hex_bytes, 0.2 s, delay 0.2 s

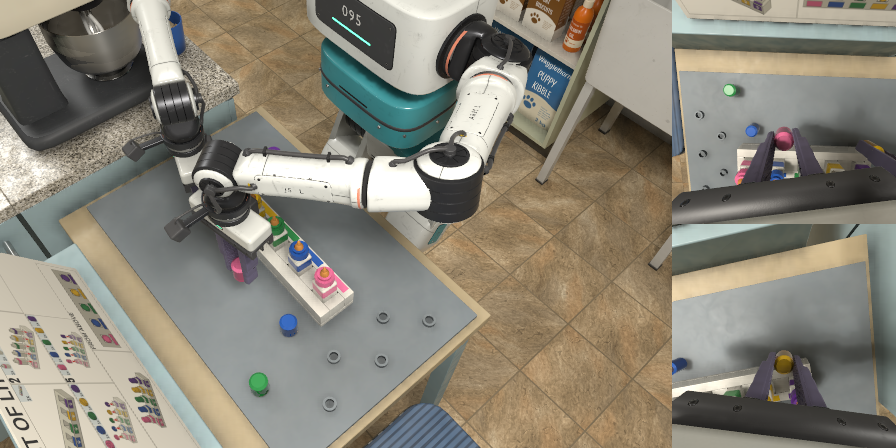R -248 913 682, -1 100 0, -36 0 93, 31. L -154 875 517, -1 100 -1, -78 0 63, 31. Base. Camera 1019, 1 82 57, 100 -1 0

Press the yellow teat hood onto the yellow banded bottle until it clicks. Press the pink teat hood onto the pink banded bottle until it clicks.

646780717800800800D5167C6527C0800800800FFF800800800
